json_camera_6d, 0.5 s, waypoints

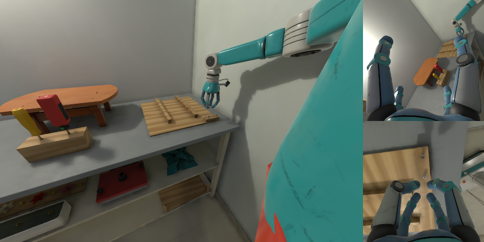R 148 -85 648, 1 85 53, -49 46 -74, 22, tips 0 -18 123, 18 0 123, 0 17 123, -17 0 123. L -510 -127 -199, 36 -43 83, 93 15 -33, 126, tips 0 73 123, 73 0 123, 0 -73 123, -73 0 123. Base. Head -49 31. Camera 366, 0 -85 -52
{"right": {"position": [0.148, -0.085, 0.648], "rotation": [0.869, 0.257, -0.422, -0.494, 0.464, -0.735], "gripper": 0.022, "thumb": [0.000, -0.018, 0.123], "index": [0.018, 0.000, 0.123], "middle": [0.000, 0.017, 0.123], "ring": [-0.017, 0.000, 0.123]}, "left": {"position": [-0.510, -0.127, -0.199], "rotation": [-0.018, -0.893, -0.451, 0.931, 0.150, -0.333], "gripper": 0.126, "thumb": [0.000, 0.073, 0.123], "index": [0.073, 0.000, 0.123], "middle": [0.000, -0.073, 0.123], "ring": [-0.073, 0.000, 0.123]}, "base": [0.000, 0.000, 0.000], "head": [-0.849, 0.550]}

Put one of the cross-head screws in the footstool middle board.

{"right": {"position": [0.151, -0.030, 0.679], "rotation": [0.869, 0.256, -0.423, -0.494, 0.447, -0.746], "gripper": 0.022, "thumb": [0.000, -0.017, 0.123], "index": [0.017, 0.000, 0.123], "middle": [0.000, 0.017, 0.123], "ring": [-0.018, 0.000, 0.123]}, "left": {"position": [-0.510, -0.127, -0.198], "rotation": [-0.018, -0.892, -0.451, 0.931, 0.150, -0.333], "gripper": 0.126, "thumb": [0.000, 0.073, 0.123], "index": [0.073, 0.000, 0.123], "middle": [0.000, -0.073, 0.123], "ring": [-0.073, 0.000, 0.123]}, "base": [0.000, 0.000, 0.000], "head": [-0.848, 0.550]}
